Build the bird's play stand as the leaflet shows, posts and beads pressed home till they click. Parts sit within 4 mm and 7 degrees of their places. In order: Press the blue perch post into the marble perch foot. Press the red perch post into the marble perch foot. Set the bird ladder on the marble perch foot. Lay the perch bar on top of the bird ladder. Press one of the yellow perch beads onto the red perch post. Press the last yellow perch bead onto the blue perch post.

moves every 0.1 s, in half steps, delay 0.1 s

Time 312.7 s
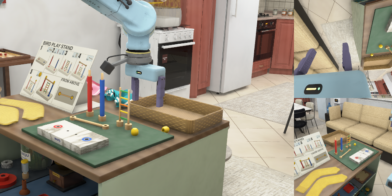C516 R496577502500600500425500567072e426492480

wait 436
R495502522500506502464
R488506547500514504500
R482508573500522506500
R479510589499528510500
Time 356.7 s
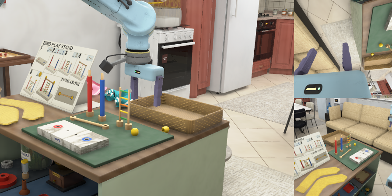C516 R495578507499600500429499570066e427492482

R475510601499532510500
R475512603499532510500
R475510603499534510500
R475512607499536512500
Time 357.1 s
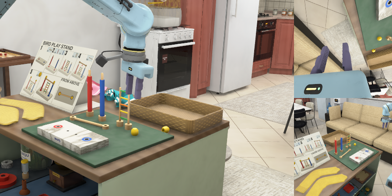C516 R490580527492600501447495585036e429494494

R475512605499534512500
R475512605499536512500e517524551
R475512605499536512500
R475510607501536512500
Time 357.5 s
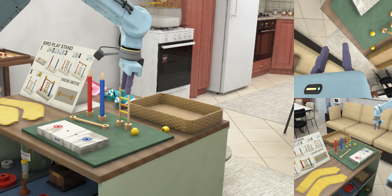C516 R484583550484599504472492596036e433498506

R472510609501536512500
R475512607499538510500
R475512607499538510500
R475512603501536512500
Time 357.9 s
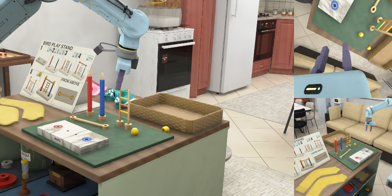C516 R479585574477597509501491600036e435504519

R475512607501536512500
R477512607499536510500
R475510607499536510500
R477510605501534510500e501544558
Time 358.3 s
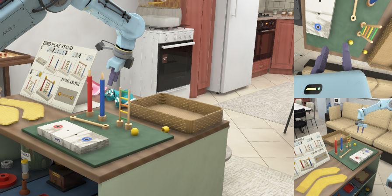C516 R473588597472595516529493595036e435512533

R477512607501534510500
R477512605501534510500
R477510599499532510500
R479510595499530510500
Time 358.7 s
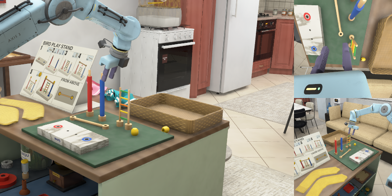C516 R469590617470593522550495586036e434522547

R484510573502522506500
R489506550502514504500
R497500524
hold
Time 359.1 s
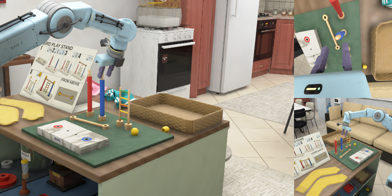C516 R464592636469591528567500574036e431533558

hold
R500500498
hold
R500502500500502500500
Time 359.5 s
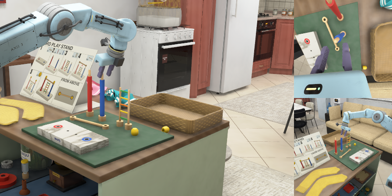C516 R464592637469591529567500574036e431534559

R496512504
R492526508
R487538511
R485542513
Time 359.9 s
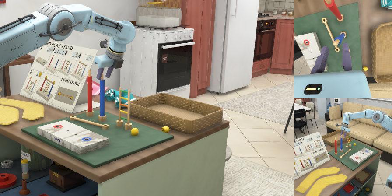C516 R463595638469591529568500573036e431534559

R487536511
R490528509
R492518504
R494510498
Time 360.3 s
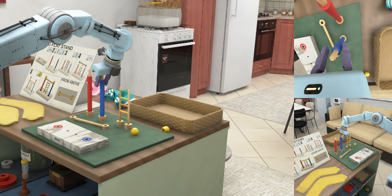C516 R460602641469591529568500573036e431537561

R498502496
hold
hold
R500500500500500500464
hold
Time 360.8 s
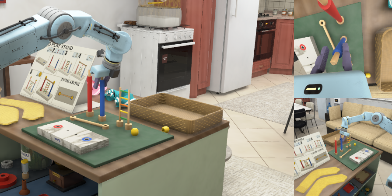C516 R460604640469591529568500573036e430537561

hold
hold
hold
hold
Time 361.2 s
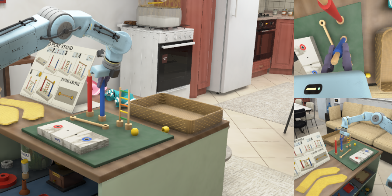C516 R460604640469591529568500573018e431537561

R500498500
R500484500
R500468500
R498454494
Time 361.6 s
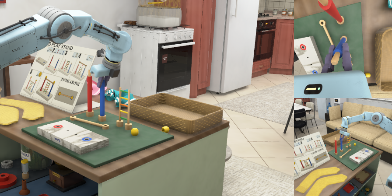C516 R460602640469591529568500573018e430536561

R499450484
R496458456
R494470426e505420434
R495478408
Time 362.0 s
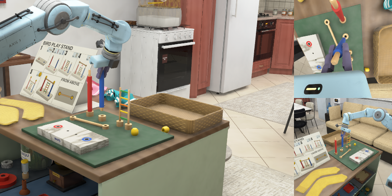C516 R459593636469591529568499573018e429527556

R493484402500500500500
R491492401
R491496397
R491502397
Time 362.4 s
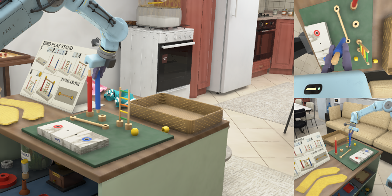C516 R458589615470591530568499573017e429510540

R491506397
R493506400
R493508402
R491508403
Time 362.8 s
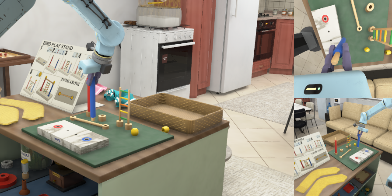C516 R456590593470591530568499573018e428500525

R493508412
R496506430e496482454
R496502452
R497502478
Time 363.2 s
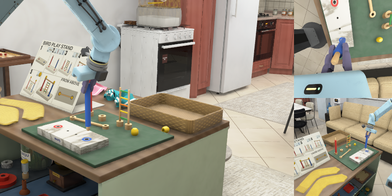C516 R454592576470591530568499573017e426494514

R498500494
hold
hold
R500518500
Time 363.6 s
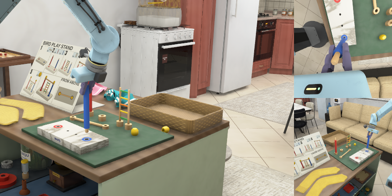C516 R454592571470591529568499573017e426493512

R500532500
R500528500
R500518500
R500512500
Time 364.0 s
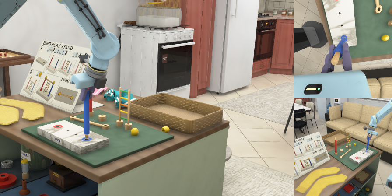C516 R454597571469591529568499573017e428495513

R502514500
R500518500
R500520500
R500522500
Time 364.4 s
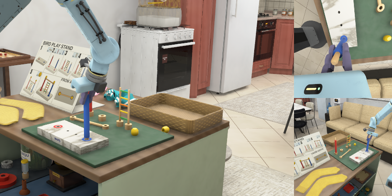C516 R454601571469591529568499573018e430497514

R500522500
R500518500
hold
hold
R500506500
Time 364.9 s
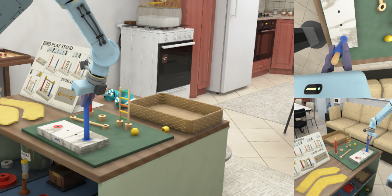C516 R454602571469591529568500573018e431498514

R500498500
R500496500
hold
hold
R500496500500500500518
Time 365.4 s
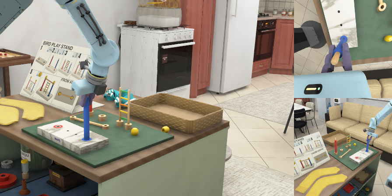C516 R454602571469591529568499573017e431498514

hold
hold
R500498498
hold
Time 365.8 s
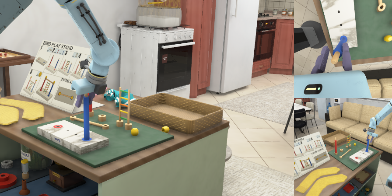C516 R454602571469591529568499573036e430498514

hold
R500500500
R502500502
R502488502
R504466504
R502440506
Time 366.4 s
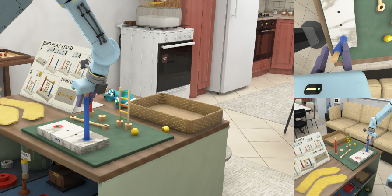C516 R454601571469591529568500573036e430497514

R499418512500502500500
R498428538500504500500
R496470576500506500500
R495504604500508500500e511526555
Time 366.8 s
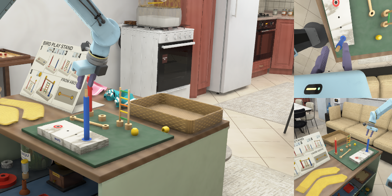C516 R454586575470591530569499572036e423492514

R492512612500510500500e515534563
R492510614500510500500
R494510614500510500500
R494512612502510500500
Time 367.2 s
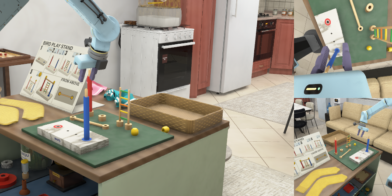C516 R453587599472591531574500567036e425498528

R494512610502510498500
R494512610500510498500
R492510612500510500500
R494510610502510500500
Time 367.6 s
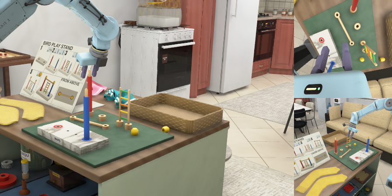C516 R451589623474591533579500562036e424508544

R494510608502508498500
R495510590500508498500
R497508568
R500506540502504500500
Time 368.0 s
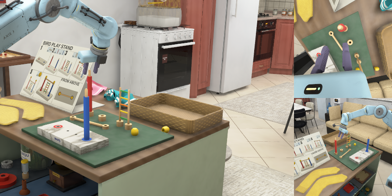C516 R450591645476591535582500557036e421523560

R501502516
hold
hold
hold
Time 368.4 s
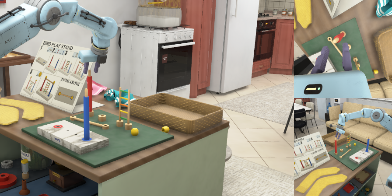C516 R450591650477590536583500555036e421527564

R496514504
R492528510
R489540515
R489542515
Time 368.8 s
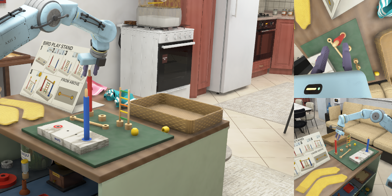C516 R449595652477590536583500555036e421529565

R489538513500500498500
R492528510
R492518504
R494510498
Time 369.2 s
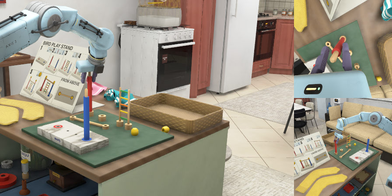C516 R446603654478591536583499555036e420533568

hold
hold
hold
R500500500500500500464
hold
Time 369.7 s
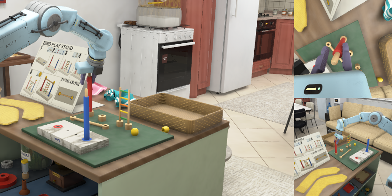C516 R446603654478591536583499555036e420533568

hold
hold
hold
hold
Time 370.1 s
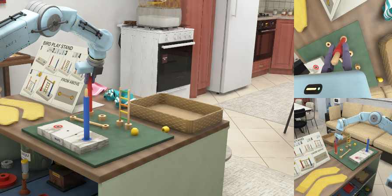C516 R446603654477591536583499555018e420533568

R500498500
R500484500
R500468500
R500454496
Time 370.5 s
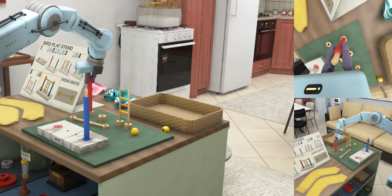C516 R446602654477591536583499555017e420532568

R497450488
R484456461e498438462
R473468437
R466478418
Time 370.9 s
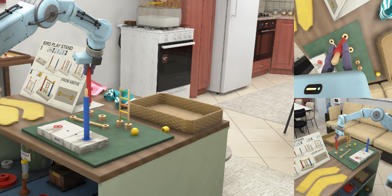C516 R444593650478591536583499555017e419523563

R462486412
R461494408
R461500406
R461506406
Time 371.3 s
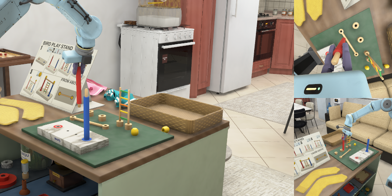C516 R437589632478591536584498555017e416505549

R463506408
R464508412
R466508418e493466446
R473508433
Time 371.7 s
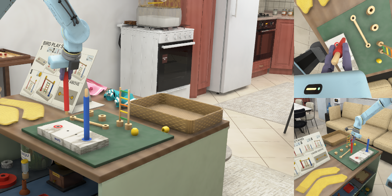C516 R428591611478591536583498555017e412494536

R482506453
R489502477
hold
R500500500
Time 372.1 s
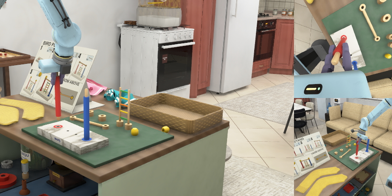C516 R424592601478591536583499555017e412490528

hold
hold
R500514500
R500530500
R500530500
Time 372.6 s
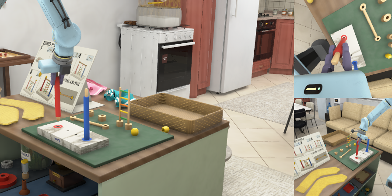C516 R424593601478591536583499555017e412490529

R498518500
R498512500
R500514500
R502518500
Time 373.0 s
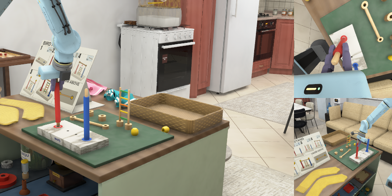C516 R424598601478591536583499555017e415492531

R502520500500500500500
R500522500
R500522500
R500518500
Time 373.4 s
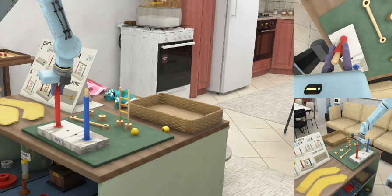C516 R424602601477591536583499555017e417495532

R500518502
hold
hold
R500506500
R500498500
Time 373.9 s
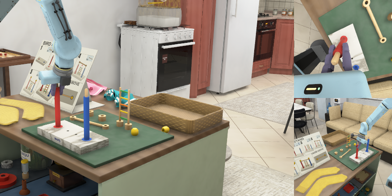C516 R424602601477591536583500555017e417495532

R500496502
hold
hold
R500496500500500500540
R500496500500500500540
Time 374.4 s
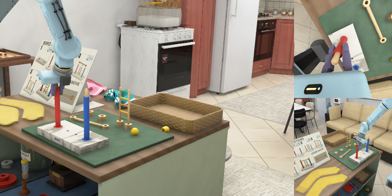C516 R424602601477591535583500555017e417495532

R500496500500500500540
R500498500500500500540
R500500500500500500536
hold
